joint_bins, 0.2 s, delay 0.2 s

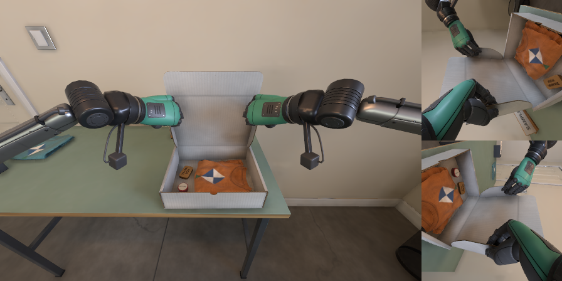R joints 118 63 -97 120 61 -37 -21, 600 -138 230, 81 -15 -57, 21 98 4, 0, tips 15 39 125, 21 53 125, 4 54 125, -12 53 122, -28 53 109. L joints 83 57 -58 119 58 -51 -33, 598 123 228, 81 12 -58, -18 98 -5, 0, tips 15 -38 125, 21 -51 125, 4 -51 126, -13 -51 122, -29 -50 110. Torso joints 178. Base. Head 0 22. Camera 187 0 440, 83 0 -56, 0 -100 0

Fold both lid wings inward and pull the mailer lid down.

113 135 131 141 83 130 152 0 128 128 128 128 128 128 128 128 128 128 128 128 128 128 128 114 136 129 141 98 139 143 0 128 128 128 128 128 128 128 128 128 128 128 128 128 128 128 128 128 128 128 128 128
